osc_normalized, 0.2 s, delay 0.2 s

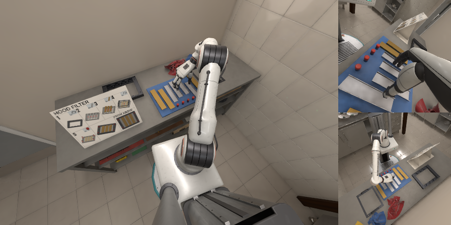R 614 -187 930, 0 0 -100, -18 98 0, 108, tips 21 1 179, 34 130 178, 9 131 178, -14 57 94, -30 56 84. Base. Camera 6 135 1640, 47 -15 -87, -31 -95 0

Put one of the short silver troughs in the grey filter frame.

[0.001, 0.004, -0.024, 0.000, 0.000, 0.000, -0.20, 0.001, 0.052, 0.000, -0.001, -0.051, -0.001, 0.000, -0.051, 0.000, 0.000, 0.000, 0.000, 0.000, 0.000, 0.000, 0.000, 0.000, 0.000]
